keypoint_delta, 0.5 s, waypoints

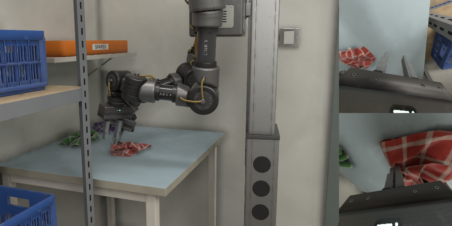R -240 431 1628, -35 92 -19, 93 31 -20, 2. L -216 336 1384, -21 97 12, -77 -8 -63, 36. Base. Camera 1236, 0 18 98, 100 1 0

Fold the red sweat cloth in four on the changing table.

R500500500496499501504502499 L489503539494496524513501490
